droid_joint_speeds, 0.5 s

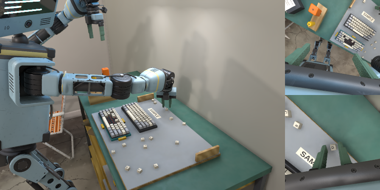R joints 92 33 -79 41 88 -72 -33, 664 -369 907, 17 15 -97, 62 -78 -1, 28. L joints 135 -7 -73 57 -71 115 -107, 426 -70 1316, 0 0 -100, 0 -100 0, 110. Torso joints 478. Base. Camera -163 -1144 1516, 58 70 -43, 75 -66 -5

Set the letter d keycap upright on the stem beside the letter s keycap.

[-0.02, -0.04, 0.01, -0.09, 0.00, 0.02, -0.07, 0.75, 0.00, 0.00, 0.00, 0.00, 0.00, 0.00, 0.00, 0.00, 0.000, 0.000, 0.000, 0.000]
